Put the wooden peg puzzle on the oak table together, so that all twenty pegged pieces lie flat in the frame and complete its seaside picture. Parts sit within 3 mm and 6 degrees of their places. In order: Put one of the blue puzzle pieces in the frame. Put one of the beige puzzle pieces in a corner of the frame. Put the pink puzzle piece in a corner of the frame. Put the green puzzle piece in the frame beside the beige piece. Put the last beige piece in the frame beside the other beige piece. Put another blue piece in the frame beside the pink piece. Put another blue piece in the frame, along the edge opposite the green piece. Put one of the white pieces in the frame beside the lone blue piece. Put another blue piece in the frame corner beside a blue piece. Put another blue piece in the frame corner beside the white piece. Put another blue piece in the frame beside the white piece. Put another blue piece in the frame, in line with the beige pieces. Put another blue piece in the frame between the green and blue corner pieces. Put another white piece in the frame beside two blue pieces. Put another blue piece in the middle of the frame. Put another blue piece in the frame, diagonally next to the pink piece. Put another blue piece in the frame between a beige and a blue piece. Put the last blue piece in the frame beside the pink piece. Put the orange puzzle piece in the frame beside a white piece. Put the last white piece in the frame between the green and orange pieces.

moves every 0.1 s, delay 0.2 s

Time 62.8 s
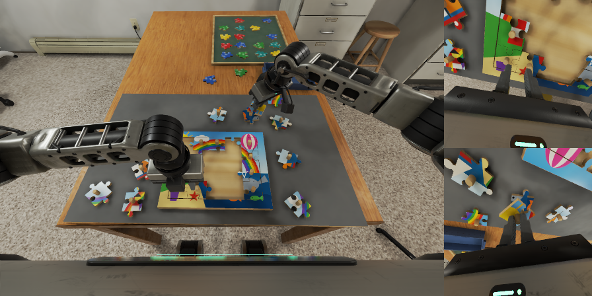C557 R527611363480594529419501441010e588556293 L473615292500600500600500502026e403564286 E500557

R456500477499459500500 L456500500
R457500477500459500500 L456500500
R458500477500460501500 L456500499
R458500477500460500500 L456500499
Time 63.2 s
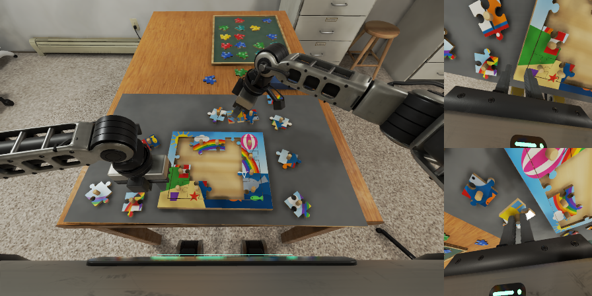C557 R508611353467594512468500405010e581556297 L454615292500600500600500502026e386555274 E500557

R458500477500459500500 L456500499
R459500478500459500500 L456500500
R460500478500459500500 L456500500
R462500478500460500500 L457501500
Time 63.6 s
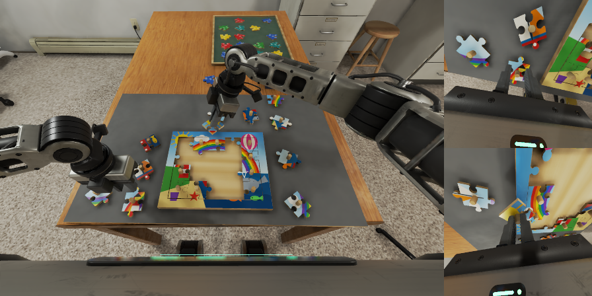C557 R490611343466594490527500404010e566555302 L435615292500600500600500502026e375545259 E500557

R464500479500462501500 L459501499
R470502483500469501500 L466502499
R480503489501479500500 L477503500
R490503495501488500500 L488504500
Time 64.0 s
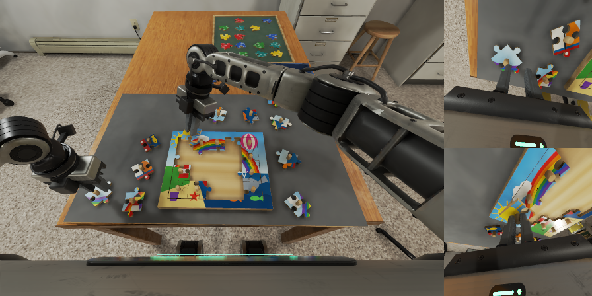C557 R475611335475593474571500430010e544552303 L419615292500600500600500502026e370534246 E500557

R497504499 L496505500
R499504500 L499504500
hold
L500501500
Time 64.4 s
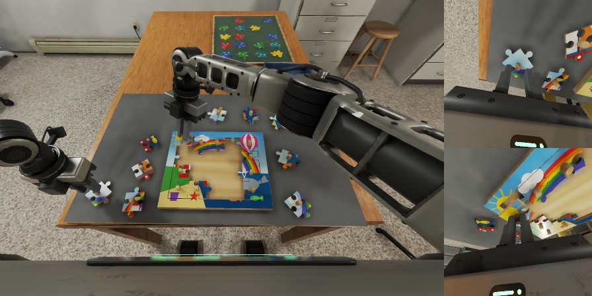C557 R469613332481593470585500447010e534551301 L412617292500600500600500502026e369532242 E500557

hold
hold
R501505501 L500503500
R501510501 L500507500
R500512500 L500510500
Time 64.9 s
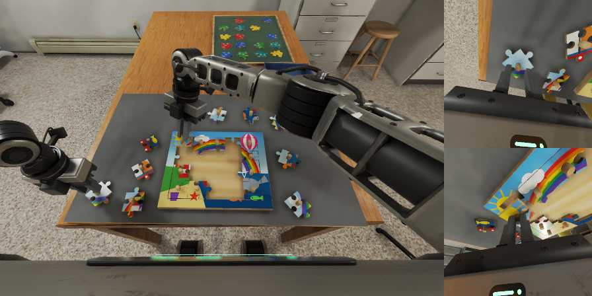C557 R469613332481593470584501446010e533551301 L412617292500600500600500502026e369532243 E500557

R500511500 L500510499
R500510500 L500509499
R500508500 L500507500
R500505500 L500505501
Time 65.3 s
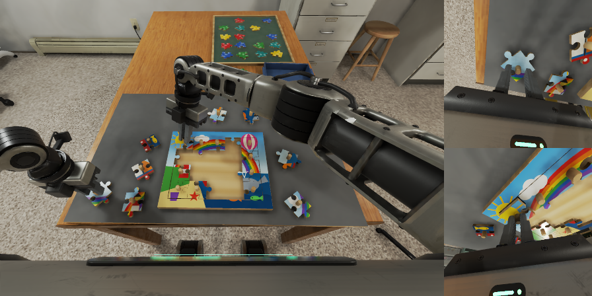C557 R470618332481593470584500446010e532553300 L412621292500600500600500502026e369533244 E500557

R500503500 L500504500
R500502500
hold
hold
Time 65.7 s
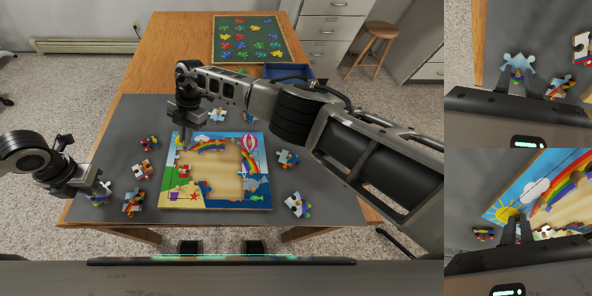C557 R469620332480593470584501446010e531553299 L412623292500600500600500502026e369535244 E500557

R500501500500500500516 L500500500500500500474
hold
hold
hold
R500496500 L500496500
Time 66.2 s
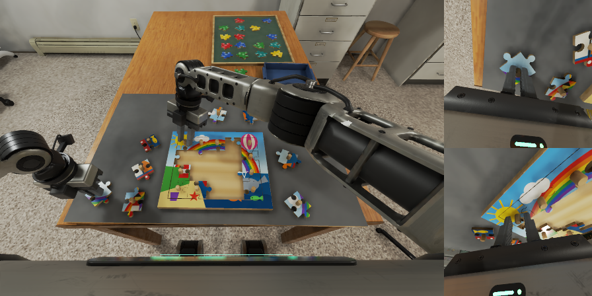C557 R469621332480593470584500446026e530553299 L412623292500600500600500502010e369535245 E500557

R500488500 L500488500
R502484502 L503482501500503500500
R506486504501500499500 L507480503500508500500
R513491507502500498500 L516482507500516500500
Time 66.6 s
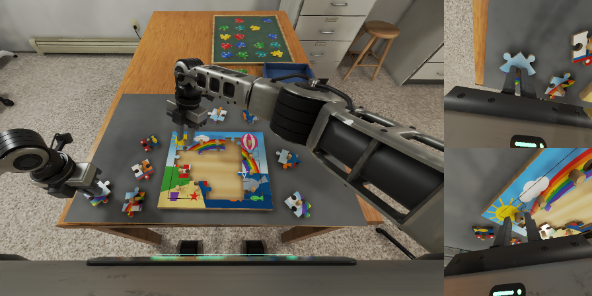C557 R469618332481593470584500446026e532553300 L412621292500600500600500502010e369534244 E500557

R521495512503500498500 L526485511500526500500
R527498516504500498500 L534490513499534500500
R530500518505500497500 L537495515499538500500e511519536
R531500519505500497500 L538498516500539500500
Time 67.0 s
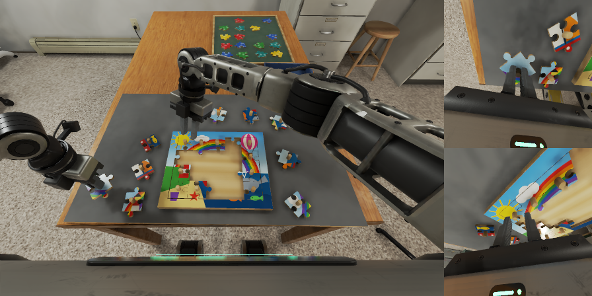C557 R475614335483595473584500446026e537551302 L419613295500600500598500478010e370535247 E500557

R532500519504500497500 L538499516501539500500
R532500519504500497500 L539500515500539500500
R531500519505499496500 L539500515500540500500
R531500519505499496500 L539500515500540500500
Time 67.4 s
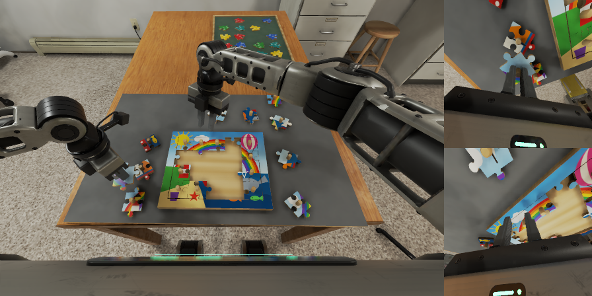C557 R488614343487597480584500446026e546550304 L435612301500600500570500428010e376544262 E500557

R531501518505500497500 L538500515500540500500e526508535
R532501518505500497500 L539500516500539499500e528505534
R532500519505500497500 L539500516500539499500e530504532
R531499519505500497500 L538500515501540500500
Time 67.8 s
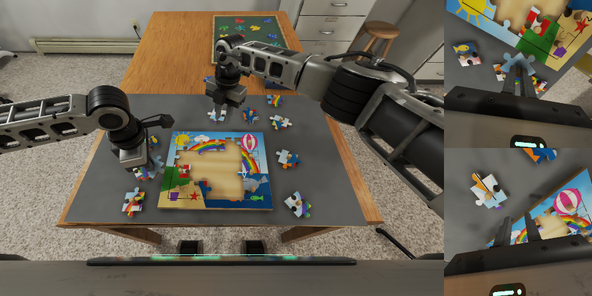C557 R502614351492599487585500447026e554548305 L452612307499600499517500401010e387550278 E500557

R531500519505500497500 L538500515501540500500
R530501518505500497500 L538500515500539499500
R529502517505500497500 L536500514500537499500
R524503514504500497500 L529501512500530500500
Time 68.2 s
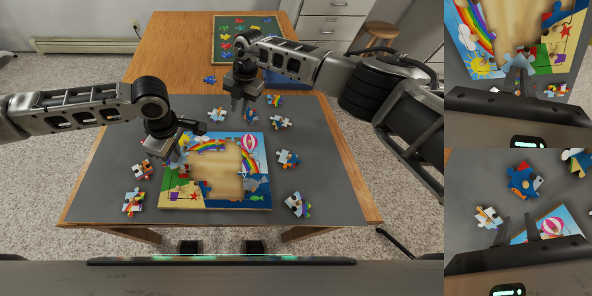C557 R516614359496600494585500447026e560547305 L469612314500600500459500409010e401551291 E500557

R516504510 L520502508500520500500
R508505505501500499500 L511504504500511500500
R503506502 L504504501
R501505500 L500503500500501499500
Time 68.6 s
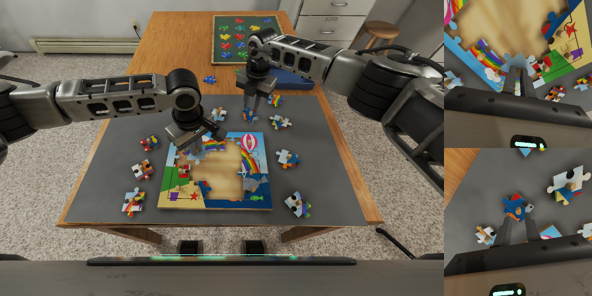C557 R526615365500600499585500447026e563546305 L481613319499600499424499435010e413551298 E500557

L499502500
L500501500500500500500
hold
hold
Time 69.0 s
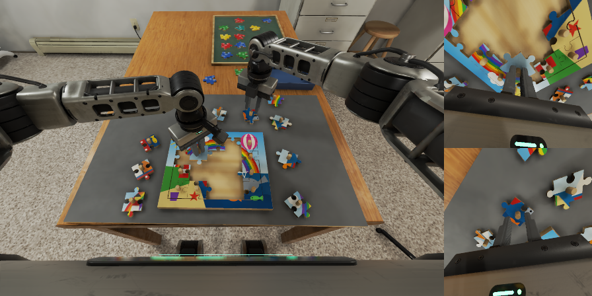C557 R527617366500600500585500447026e563547305 L482614319500600499421500439010e414551299 E500557

R500503500 L500505500
R499507500 L500509500
R499510500 L500512500
R500510500 L500512500
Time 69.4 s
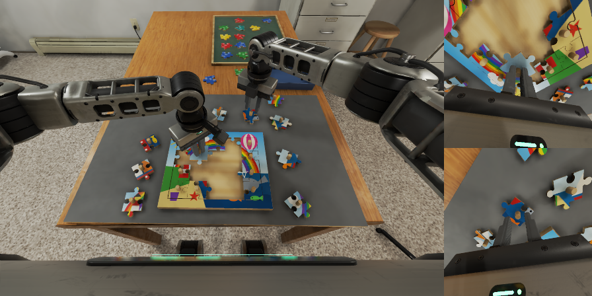C557 R527617366500600500585500447026e563547305 L483615319500600500421500438010e414552299 E500557

R500509500 L500510500
R500508500 L500508500
R500506500 L500506500
R500504500 L500504500
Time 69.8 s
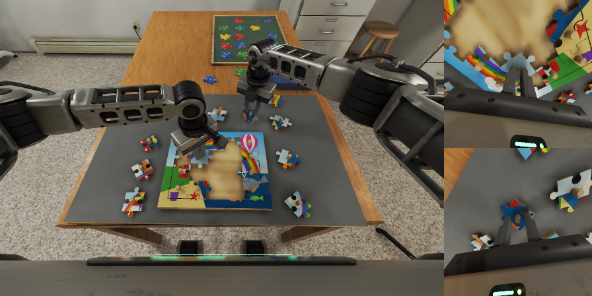C557 R527622366500600500585500447026e561549305 L483620319500600499421500438010e414554298 E500557

hold
R500500500
hold
hold
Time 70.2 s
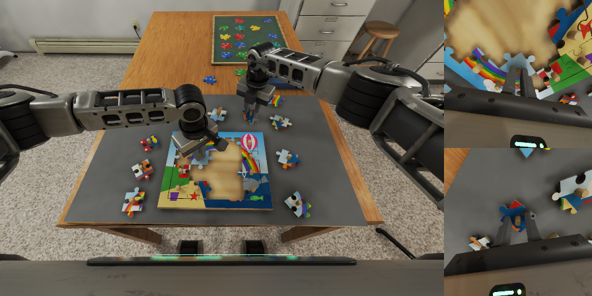C557 R527623365500600500585500447026e560550304 L483621319500600500421500438010e415555298 E500557

R500500500500500500474 L500500500500500500516
hold
hold
hold
R500496500 L500496500
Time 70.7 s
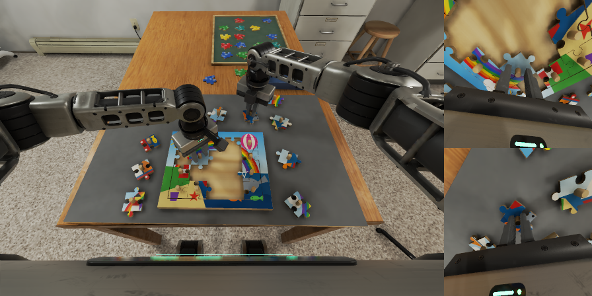C557 R527623365500600500585500447011e560550304 L483621319500600500421500438026e415555298 E500557

R500489500 L500489500
R499482497500498500500 L498485499
R498480490500495500500 L494486496
R494481479500489500500e527496496 L487490490
R491485465500481500500 L479494483
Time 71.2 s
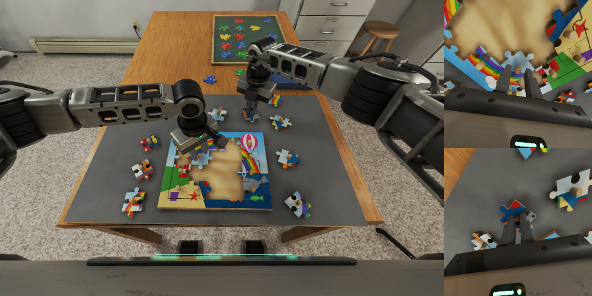C557 R526619365500600500585500448010e562548305 L482618319500600500421500438026e414553298 E500557

R489490454499475500500 L473498479
R488495448499471500500 L469500476e470493482
R486498446499470500500 L468500475
R486500446499470500500 L469500476
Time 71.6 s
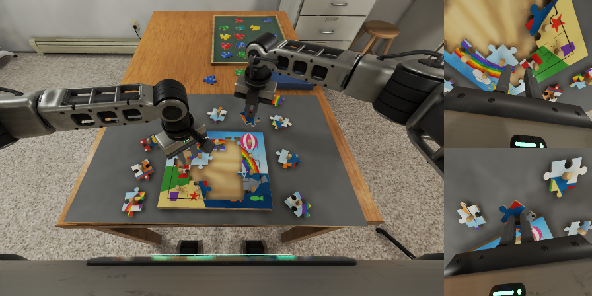C557 R523612351501600501596500471010e575546303 L474614313500600500421500438026e405551294 E500557

R486500446499470500500 L469500476
R487501446499470500500 L468500476
R487501446499470500500 L468500476
R487501447499471500500 L468500475
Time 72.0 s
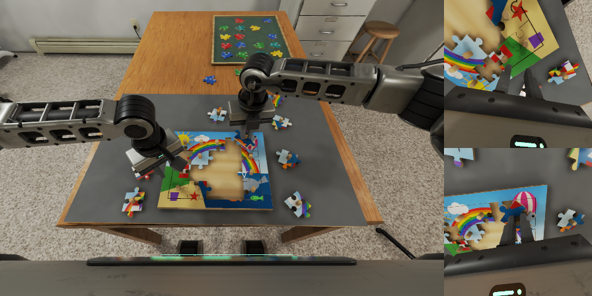C557 R517612329500600501599500515010e582547300 L460615302500600500421500438026e391548284 E500557

R486500448499472500500 L469501476
R487501451500473500500 L471501478
R490502460500477500500 L476502482
R493502473499485500500 L484503487
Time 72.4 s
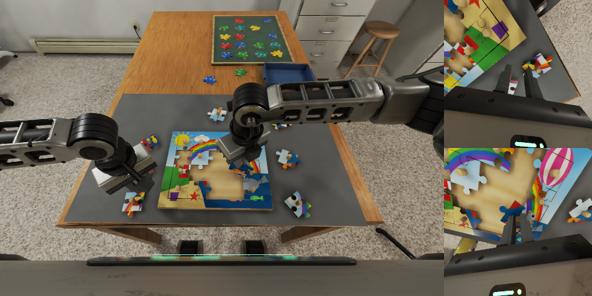C557 R511612306500600500583500556010e582548299 L446615292500600500421500438026e379544270 E500557

R496503485499492500500 L491504494
R499505494 L497505498
R500504499 L499505499
hold
